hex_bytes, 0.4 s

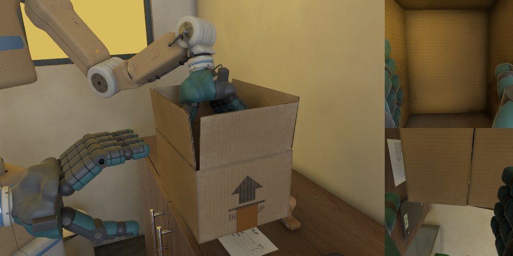R -130 265 487, 88 12 46, 11 -99 5, 146, tips 0 -88 180, 43 84 184, 14 84 184, -14 84 184, -43 84 184. L 40 258 639, 12 94 -33, -93 -1 -37, 150, tips 0 85 184, 43 -90 183, 14 -90 183, -14 -90 183, -43 -90 183. Camera 472, -1 31 95, 100 4 0

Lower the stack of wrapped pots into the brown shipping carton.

8058028028008008001118008008008008008008008008008008008008008008007517F6A807CC7FF87600080080080080080080080080080080080F80C800800800
